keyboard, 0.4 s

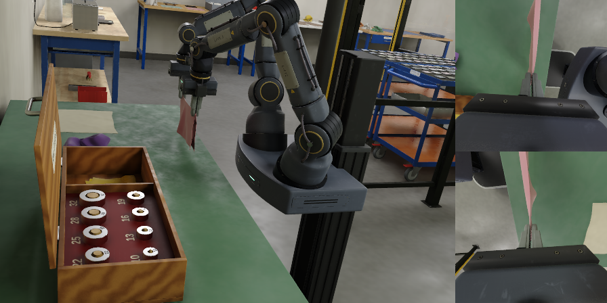R -111 462 1687, 0 100 0, -96 0 -29, 3. L -52 462 1491, -4 99 16, 96 0 29, 2. Base. Camera 616, 5 37 93, 99 -12 0

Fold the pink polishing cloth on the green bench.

R> d9 s23 z3 L> d9 s23 k1 z3
